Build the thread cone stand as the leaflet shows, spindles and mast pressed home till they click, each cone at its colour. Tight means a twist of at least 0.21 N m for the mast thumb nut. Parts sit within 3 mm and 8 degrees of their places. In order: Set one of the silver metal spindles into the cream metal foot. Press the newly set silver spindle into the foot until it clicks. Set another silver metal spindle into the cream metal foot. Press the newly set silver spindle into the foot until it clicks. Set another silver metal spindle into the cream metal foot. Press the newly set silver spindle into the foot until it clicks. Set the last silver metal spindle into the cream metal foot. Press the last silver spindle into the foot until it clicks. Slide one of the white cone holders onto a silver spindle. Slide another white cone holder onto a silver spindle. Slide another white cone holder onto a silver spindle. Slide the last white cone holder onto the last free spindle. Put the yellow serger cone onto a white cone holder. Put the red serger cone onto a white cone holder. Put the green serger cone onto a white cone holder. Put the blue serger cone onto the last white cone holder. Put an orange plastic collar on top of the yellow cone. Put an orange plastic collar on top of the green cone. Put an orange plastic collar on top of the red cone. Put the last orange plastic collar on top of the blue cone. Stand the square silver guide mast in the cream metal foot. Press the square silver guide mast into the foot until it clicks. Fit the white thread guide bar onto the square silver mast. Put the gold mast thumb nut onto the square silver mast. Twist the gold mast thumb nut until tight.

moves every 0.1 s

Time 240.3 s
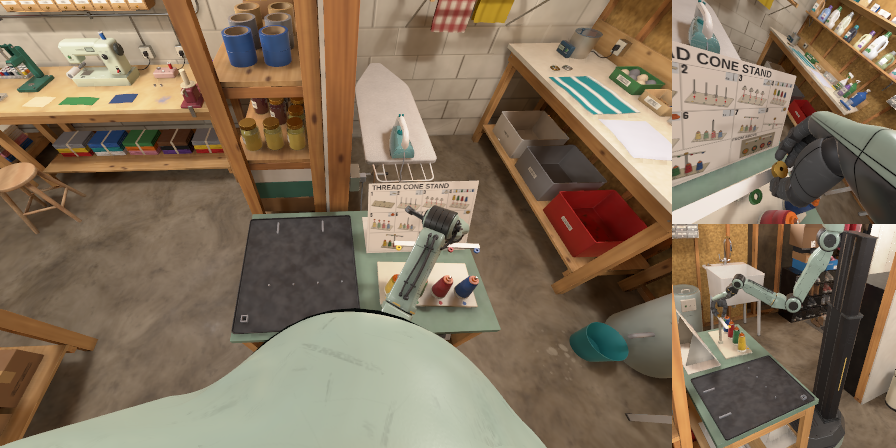C554 R587689368501600499576500565027t519533649i531579650m508579650r487550575e522658276 E512554

R500501501500467501500r500499504
R500501500500467501500r500499503
R500500500501467501500
R500500500501467501500
R501500500500465501500
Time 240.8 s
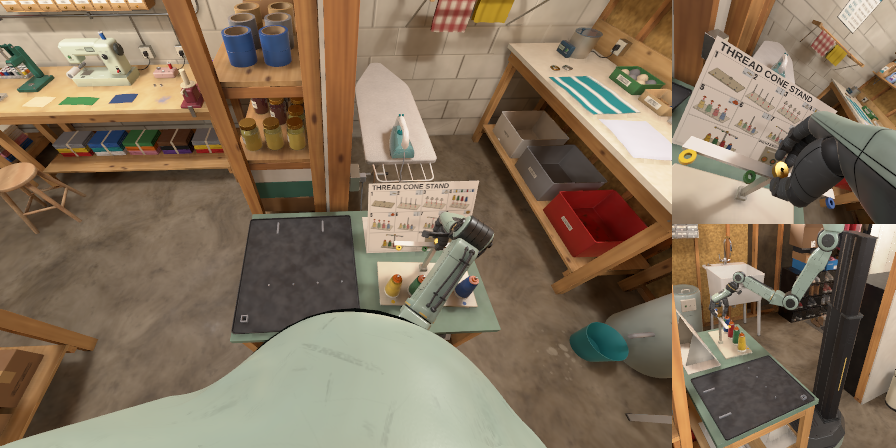C554 R587689368501600500523500597027t519533649i531579650m508580650r487548580e529657276 E512554

R500500500500464501500
R500500501500463501500
R500500500500461501500
R500500500500460501500
R501499500499460501500
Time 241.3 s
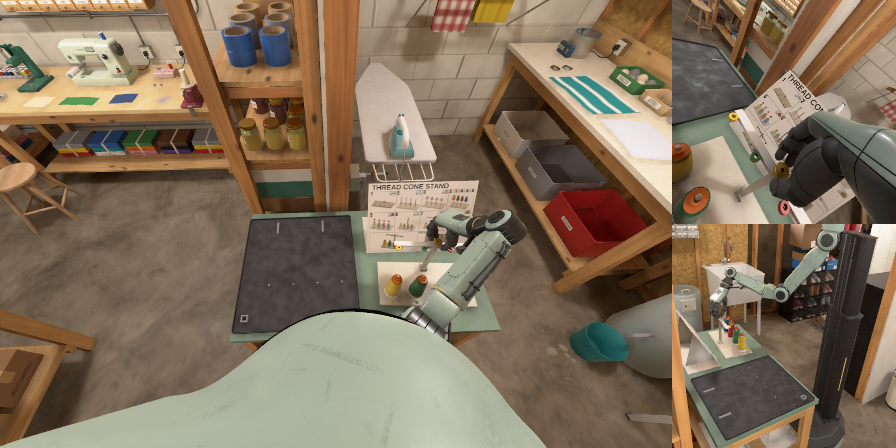C554 R586689368501600501453500588027t519533649i531579650m508580650r487548580e543647285 E512554

R500499501499461501500
R500499501499463501500
R499499500499466501500
R499499500499469500500
R500499500500471500500
